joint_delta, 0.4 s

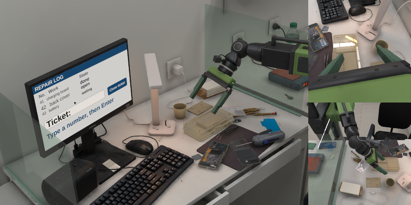R joints 71 88 38 -70 95, 421 -608 89, 66 -13 -74, 4 -98 21, 107. Torso joints 538. Camera 1571 524 1010, -54 -68 -49, -76 65 -5

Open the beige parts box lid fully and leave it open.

R495455519632413500
